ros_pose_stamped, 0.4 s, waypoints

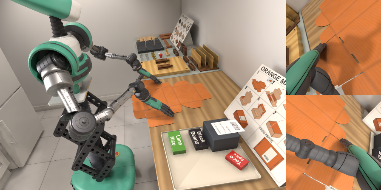R 425 -167 885, -16 0 -99, 99 2 -16, 96, tips 122 1 32, 26 143 97, 5 153 102, -18 145 98, -39 125 83. L 406 185 883, -19 1 -98, -98 -2 19, 96, tips 17 31 114, 27 -146 94, 11 -160 93, -18 -147 95, -39 -125 83. Base. Camera 375 -978 1549, 1 84 -54, 99 -8 -12
right_pose: {position: {x: 0.4249, y: -0.1665, z: 0.8854}, orientation: {x: -0.697, y: -0.712, z: 0.057, w: 0.060}}
right_gripper: {position: 0.0960}
right_thumb: {thumb_x: 0.1219, thumb_y: 0.0007, thumb_z: 0.0316}
right_index: {index_x: 0.0265, index_y: 0.1432, index_z: 0.0967}
right_middle: {middle_x: 0.0054, middle_y: 0.1535, middle_z: 0.1018}
right_ring: {ring_x: -0.0176, ring_y: 0.1451, ring_z: 0.0977}
right_little: {little_x: -0.0387, little_y: 0.1251, little_z: 0.0828}
left_pose: {position: {x: 0.4058, y: 0.1849, z: 0.8833}, orientation: {x: 0.709, y: -0.699, z: -0.071, w: 0.066}}
left_gripper: {position: 0.0960}
left_thumb: {thumb_x: 0.0167, thumb_y: 0.0310, thumb_z: 0.1141}
left_index: {index_x: 0.0268, index_y: -0.1456, index_z: 0.0943}
left_middle: {middle_x: 0.0106, middle_y: -0.1602, middle_z: 0.0928}
left_ring: {ring_x: -0.0180, ring_y: -0.1472, ring_z: 0.0946}
left_little: {little_x: -0.0386, little_y: -0.1251, little_z: 0.0830}
base: {forward: 0.0000, left: 0.0000, turn_left: 0.000}

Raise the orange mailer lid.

right_pose: {position: {x: 0.3857, y: -0.1667, z: 0.8804}, orientation: {x: -0.705, y: -0.702, z: 0.072, w: 0.073}}
right_thumb: {thumb_x: 0.1218, thumb_y: 0.0003, thumb_z: 0.0322}
right_index: {index_x: 0.0260, index_y: 0.1432, index_z: 0.0968}
right_middle: {middle_x: 0.0014, middle_y: 0.1425, middle_z: 0.1128}
right_ring: {ring_x: -0.0176, ring_y: 0.1443, ring_z: 0.0984}
right_little: {little_x: -0.0383, little_y: 0.1247, little_z: 0.0837}
left_pose: {position: {x: 0.3865, y: 0.1864, z: 0.8799}, orientation: {x: 0.700, y: -0.706, z: -0.078, w: 0.076}}
left_thumb: {thumb_x: 0.0167, thumb_y: 0.0312, thumb_z: 0.1140}
left_index: {index_x: 0.0268, index_y: -0.1378, index_z: 0.1023}
left_middle: {middle_x: 0.0026, middle_y: -0.1565, middle_z: 0.0981}
left_ring: {ring_x: -0.0178, ring_y: -0.1431, ring_z: 0.1001}
left_little: {little_x: -0.0387, little_y: -0.1254, little_z: 0.0828}
base: {forward: 0.0000, left: -0.0002, turn_left: 0.000}
